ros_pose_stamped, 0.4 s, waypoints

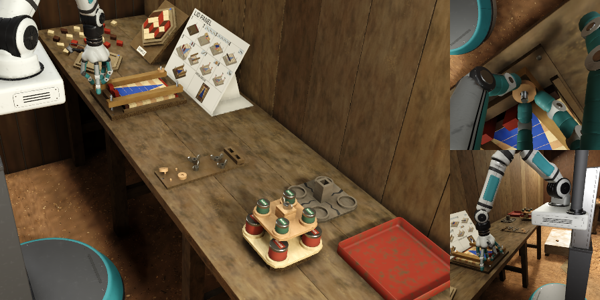R 380 354 876, -1 0 -100, 100 5 -1, 24, tips 0 -21 146, 89 -29 145, 12 15 147, -12 16 147, -89 -29 146. Base. Camera -96 -1494 1827, 41 72 -56, 88 -47 5
pose: {position: {x: 0.3796, y: 0.3541, z: 0.8758}, orientation: {x: -0.689, y: -0.725, z: 0.004, w: 0.001}}
gripper: {position: 0.0243}
thumb: {thumb_x: 0.0000, thumb_y: -0.0211, thumb_z: 0.1464}
index: {index_x: 0.0890, index_y: -0.0290, index_z: 0.1450}
middle: {middle_x: 0.0122, middle_y: 0.0154, middle_z: 0.1469}
ring: {ring_x: -0.0117, ring_y: 0.0159, ring_z: 0.1468}
little: {little_x: -0.0890, little_y: -0.0292, little_z: 0.1455}
base: {forward: 0.0000, left: 0.0000, turn_left: 0.000}

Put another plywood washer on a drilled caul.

pose: {position: {x: 0.3795, y: 0.3541, z: 0.8759}, orientation: {x: -0.689, y: -0.725, z: 0.004, w: 0.001}}
gripper: {position: 0.0315}
thumb: {thumb_x: 0.0000, thumb_y: -0.0243, thumb_z: 0.1465}
index: {index_x: 0.0886, index_y: -0.0286, index_z: 0.1452}
middle: {middle_x: 0.0144, middle_y: 0.0186, middle_z: 0.1470}
ring: {ring_x: -0.0140, ring_y: 0.0194, ring_z: 0.1468}
little: {little_x: -0.0889, little_y: -0.0292, little_z: 0.1456}
base: {forward: 0.0000, left: 0.0001, turn_left: 0.000}
